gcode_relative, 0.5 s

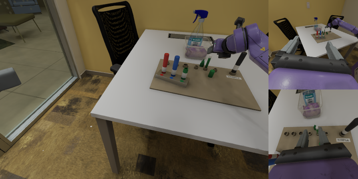R 592 -571 863, 75 -35 -56, -43 -90 0, 36. L 378 139 1024, 57 -82 -8, -81 -55 -20, 94. Base. Camera 131 -25 1125, 73 -22 -65, -29 -96 0

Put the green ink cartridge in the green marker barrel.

T1 G91 G1 X8.0 Y-8.5 Z-7.9 A0.0 B0.2 C-0.7 S36.0
